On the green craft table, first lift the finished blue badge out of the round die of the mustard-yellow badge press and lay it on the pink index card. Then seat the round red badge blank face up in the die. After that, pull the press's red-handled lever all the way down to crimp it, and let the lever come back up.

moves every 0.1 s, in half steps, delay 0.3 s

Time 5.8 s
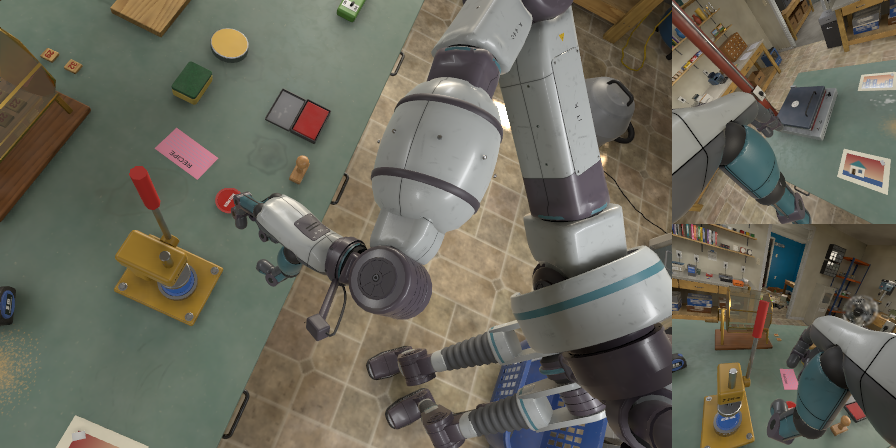C566 R504668303458591503451475583033t524521639i524595639m508554593e586595380 L475600186500600500593500538119t522514652i530370654m506370654e573622152

R475592490489532516500
R475594490487532517500e415532430
R475598490487532517500e417544438
R475598490487532517500e421552436
R472600489488532519500e424556434
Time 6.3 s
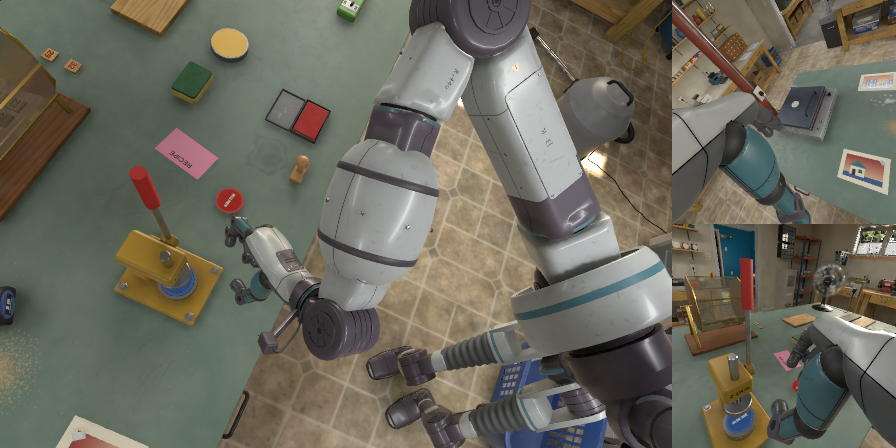C566 R497691300448585508481479596034t523521638i524595639m508554593e564595363 L475600186500600500593500538119t522514652i530370654m506370654e573622152

R468602489487530520500e431562437
R464600491487530520500e438566442
R460592496487528517500e450562453
R461578501488524515500e461558460
R463556504491518512500e474540474
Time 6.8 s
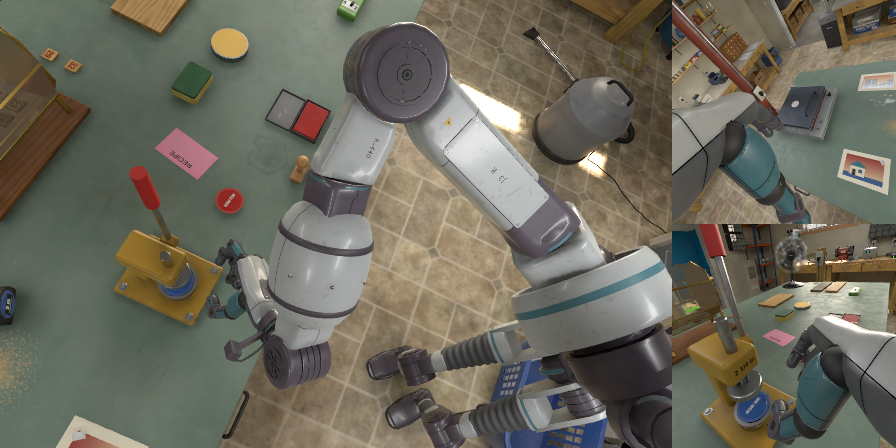C566 R489717298437576515512490599034t523521638i524595639m508554593e544608346 L475600186500600500592500538119t522514652i530370654m506370654e573622152

R473536505494512509500e485528488
R486516504
hold
R500498500
hold
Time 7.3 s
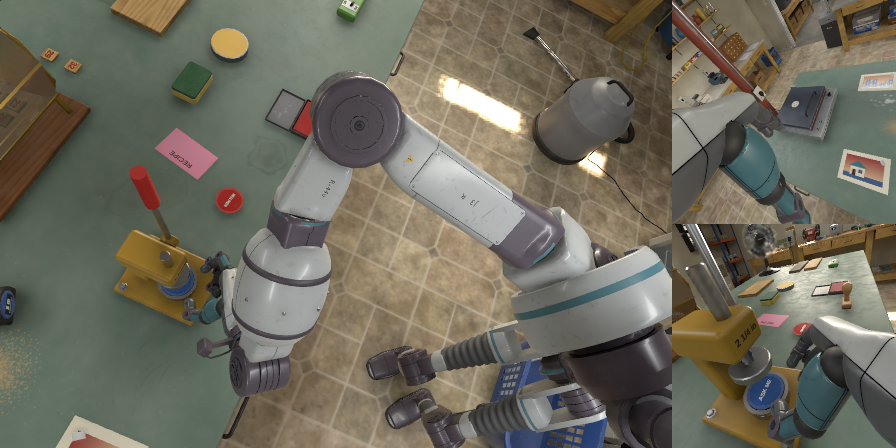C566 R480732299432570521529499596034t523521638i524595639m508554593e535621336 L475600186500600500593500538119t522514652i530370654m506370654e573622152

R494500501
R483502506
R469504510
R462506511
R464508510
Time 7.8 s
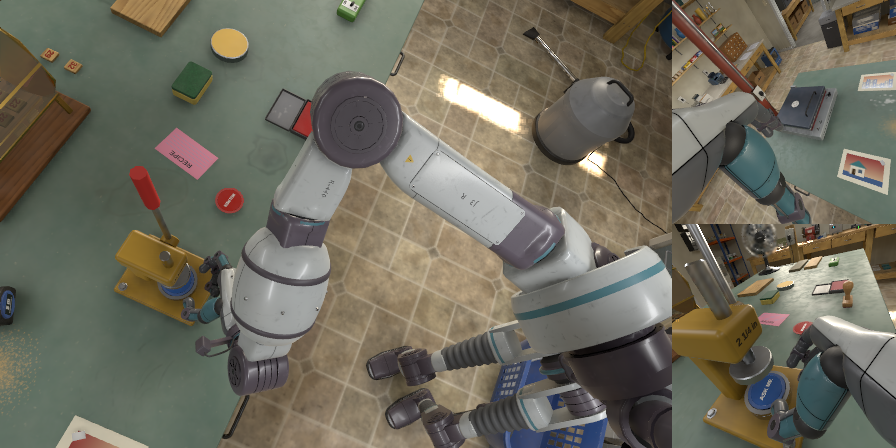C566 R479732299432570521530500596034t523521638i524595639m508554593e534622336 L475600186500600500593500538119t522514652i530370654m506370654e573622152

R470510509
R479510508
hold
R498500501
hold
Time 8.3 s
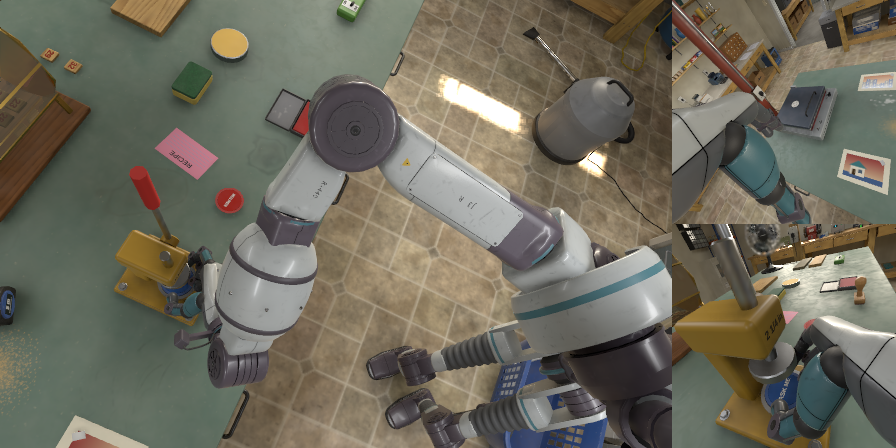C566 R470734302432570521530500595034t523521638i524595639m508554593e534623336 L475600186500600500593500538119t522514652i530370654m506370654e573622152

hold
R500502500
R500506500
R500508500
R499510498
R499510498
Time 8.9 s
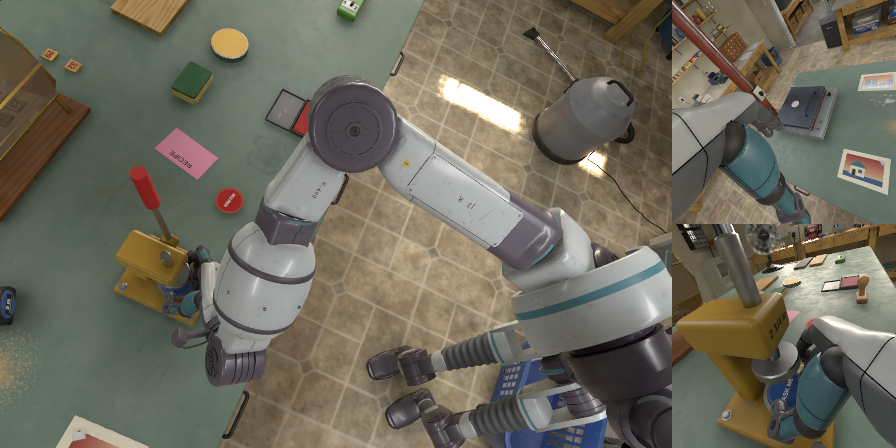C566 R470735302432570521530500596034t523521638i524595639m508554593e534623335 L475600186500600500593500538119t522514652i530370654m506370654e573622152

R500510500
R500508500
R500510500
R500512500
R500500500
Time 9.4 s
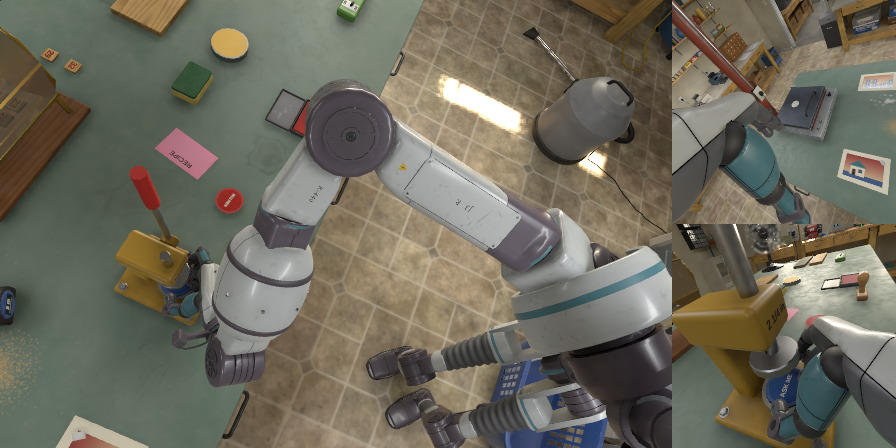C566 R470737302432570521530500596034t523521638i524595639m508554593e533624334 L475600186500600500593500538119t522514652i530370654m506370654e573622152

R498498501i499501501
Rt498499501
Rt499499500
hold
hold
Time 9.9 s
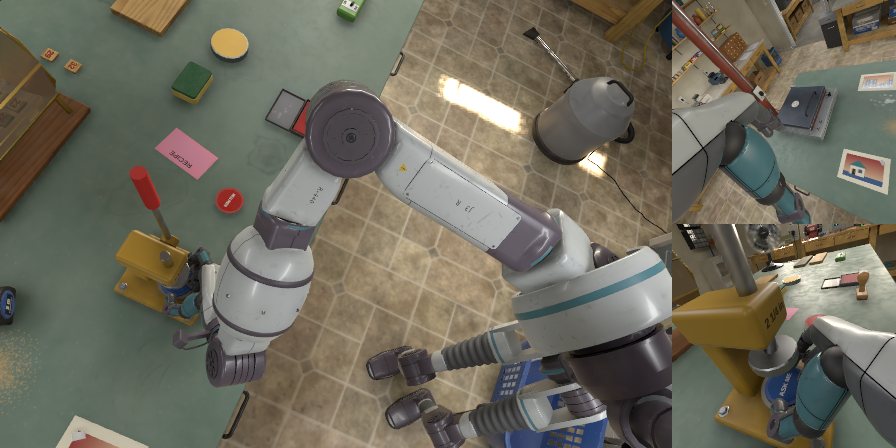C566 R470737302432570521529500596033t524521638i524595640m508554593e533624334 L475600186500600500593500538119t522514652i530370654m506370654e573622152

R501506502
R501510502t500502497i501499497
R501512502t500505495i501495495
R498510501t500505496
R498508501t499504498i500496498
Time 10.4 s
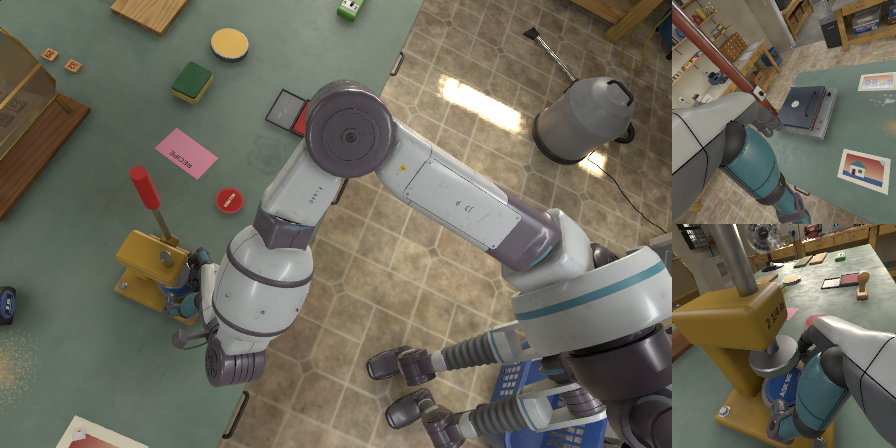C566 R470737302432570521530500596034t524521638i523595640m508554593e533624334 L475600186500600500593500538119t522514652i530370654m506370654e573622152

Rt499500502i500498500
Rt498502502i500496500m500500496
Rt498502501
R498498501t498503499i500496498m500500496
R498490501t498503499m500500496
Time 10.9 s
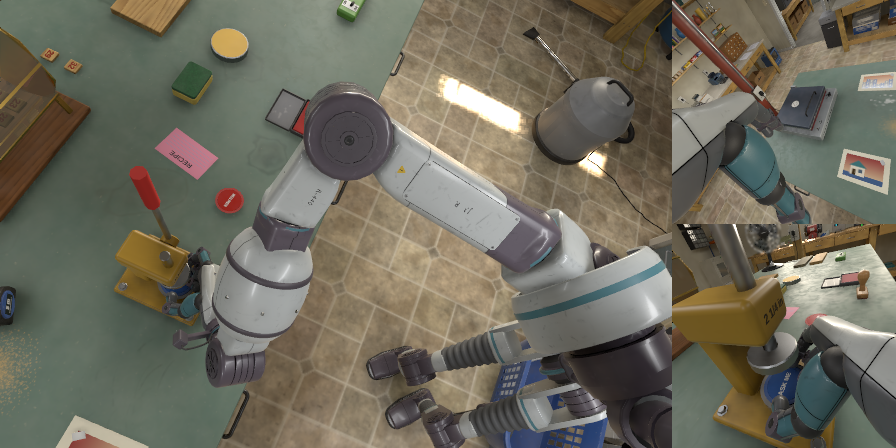C566 R470738302432570521529500596030t525524634i525593636m508554593e532625334 L475600186500600500593500538119t522514652i530370654m506370654e573622152

R500482500
R508476498m500500496
R525476491
R545482486m500500496
R565488479
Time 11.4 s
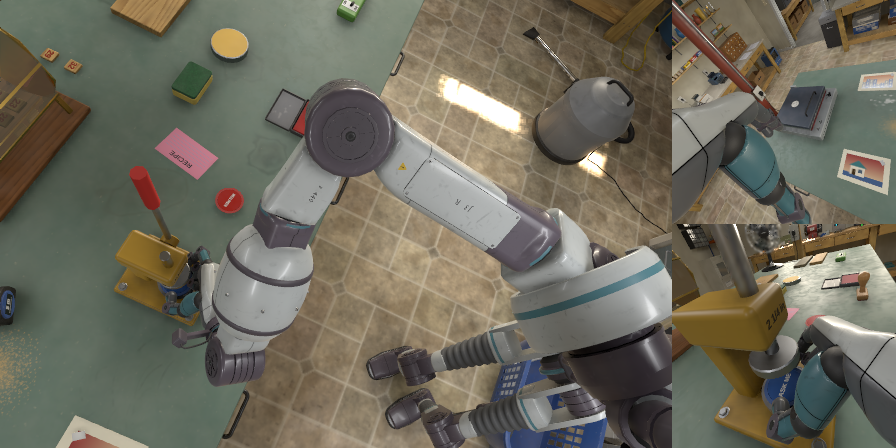C566 R470737302432570521530500596031t524523636i524592635m508555586e533624335 L475600186500600500593500538119t522514652i530370654m506370654e573622152

R571492478e502496503
R549494484
hold
hold
hold
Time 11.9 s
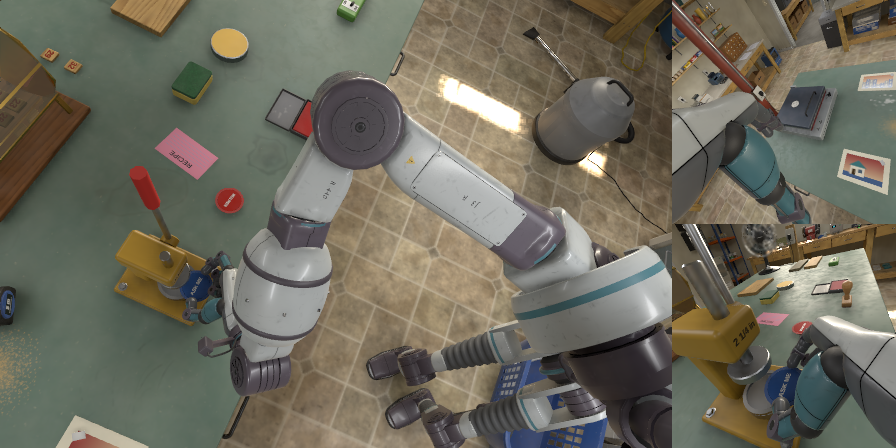C566 R482732298432570521529500596031t524523636i524592635m508555582e535621336 L475600186500600500593500538119t522514652i530370654m506370654e573622152

hold
hold
R500498523500492500500
R501494551500484500500
R499496583500476500500t501505498i500497500m500501499
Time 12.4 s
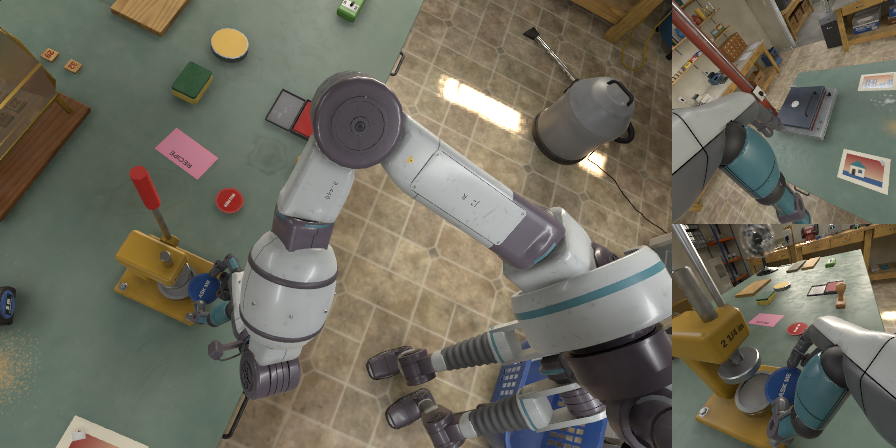C566 R484732297432570521530500596031t524523636i524592635m508555582e534621336 L475600186500600500593500538119t522514652i530370654m506370654e573622152

R495498599498474501500 L500498504
R490504610498478501500
R484506611500488500500e575516611 L501500502
R477506611500502500500
R472504611501516502500
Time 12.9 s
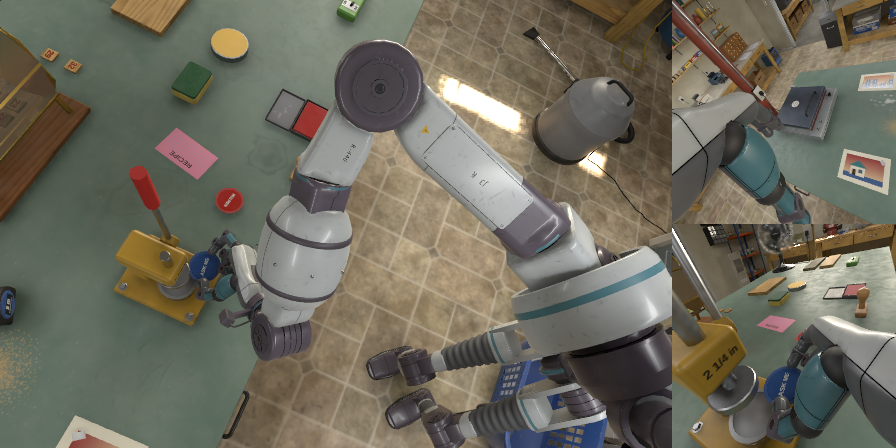C566 R483731311430571511515500599030t524524635i524593636m508555581e544619352 L475600186500600500592500538119t522514652i530370654m506370654e573622152

R468502609501526502500
R467502607500530500500
R465502606500530500500 L499500498
R466504608501528502500
R468510609503518501500
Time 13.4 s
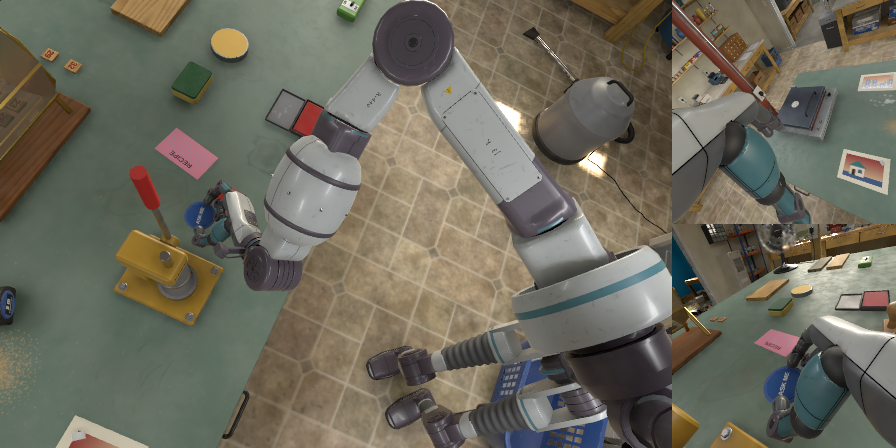C566 R478732337430570512517500599030t524524635i524593636m508555581e558623373 L475600186500600500593500538119t522514652i530370654m506370654e573622152

R468516609e527530533
R470526601500498500500
R476532587500492500500
R484536562501490502500
R490534537501490502500
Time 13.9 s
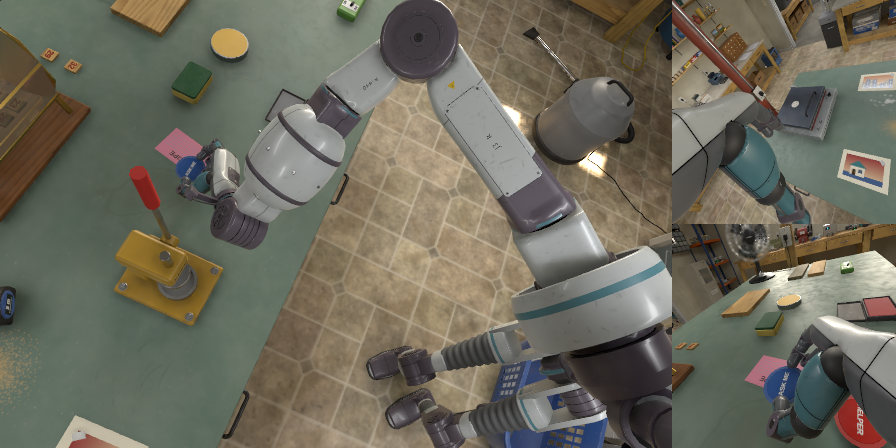C566 R469734368434571526537500593030t524524635i524593636m508555581e564628379 L475600186500600500593500538119t522514652i530370654m506370654e573622152

R497524514
hold
hold
hold
R500500500
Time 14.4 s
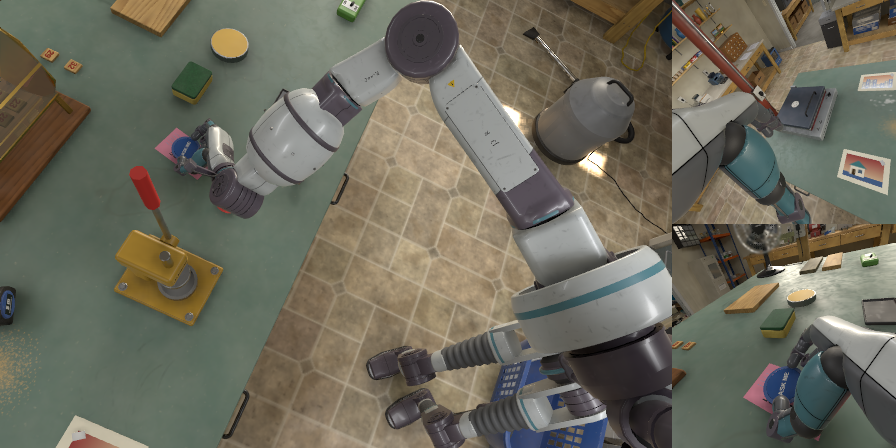C566 R465742382433571522531500595030t524524634i524593636m508555581e568634384 L475600186500600500593500538119t522514652i530370654m506370654e573622152

hold
R499502498
R500506493
R499506491t500502500i500498500
R500500496t499500500i500499500
R500492500t500499501i500501501
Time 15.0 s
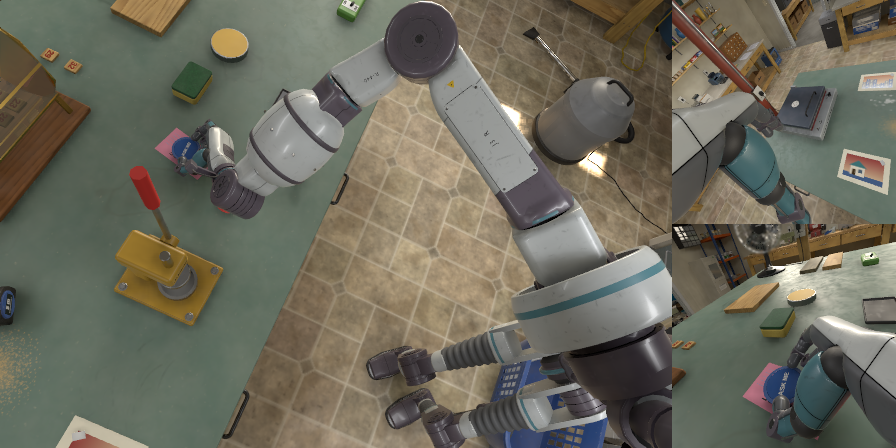C566 R465743382432570522530500595030t524524634i524593636m508555581e568634384 L475600186500600500593500538119t522514652i530370654m506370654e573622152

R502490499t499499502i500501502
R502482499t500498503i499502504m500500501
R502472499500498500500m500499506
R510466489m500500507
R527464472500496500500t500499501m500500507
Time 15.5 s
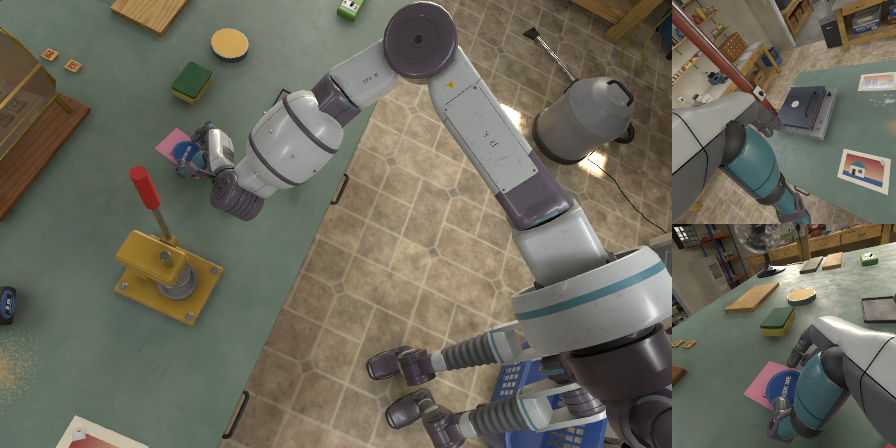C566 R465742381432570522530500595031t524523635i524594637m508555581e568633384 L475600186500600500592500538119t522514652i530370654m506370654e573622152

R549470453500496500500m500500506
R566480439500496500500m500499505
R574492429500494500500
R578504424500494500500
R574518429500494500500
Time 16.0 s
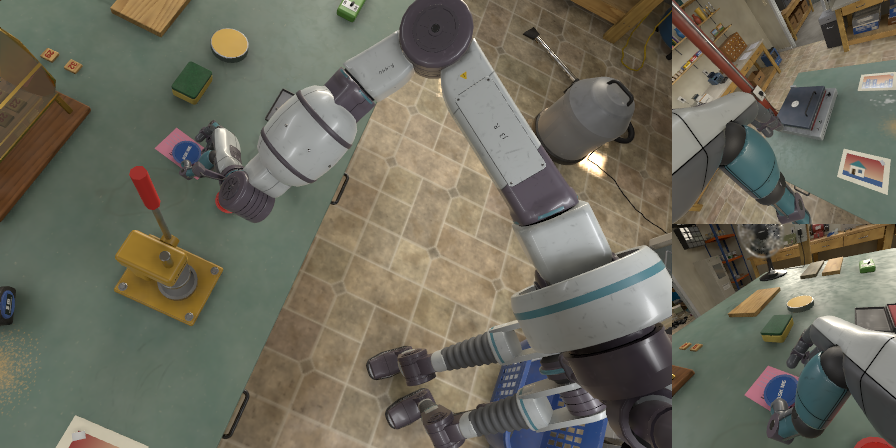C566 R469735377432571520528500596034t524521638i523595640m508555589e574632388 L475600186500600500593500538119t522514652i530370654m506370654e573622152

R564532437500496500500
R551538450500496500500
R539536464
R521522477
R510510489500498500500
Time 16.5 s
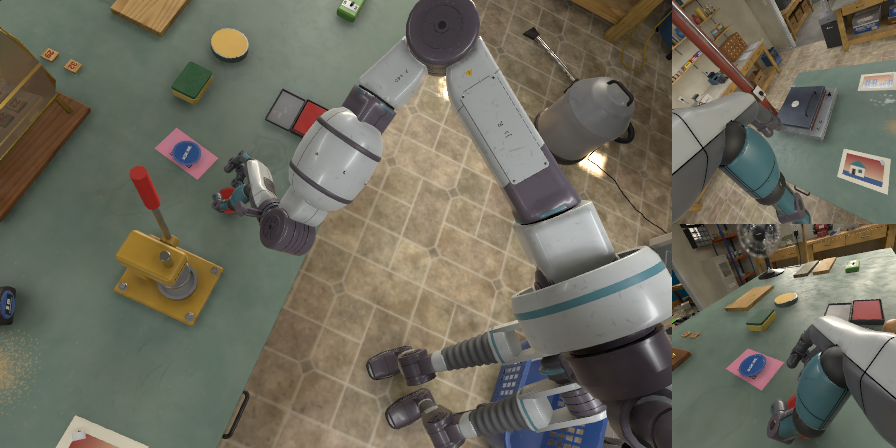C566 R489736358431570517523500597033t524521638i523595640m508554593e576633390 L475600186500600500593500538119t522514652i530370654m506370654e573622152

R502502496
hold
hold
R498502501
R497506502
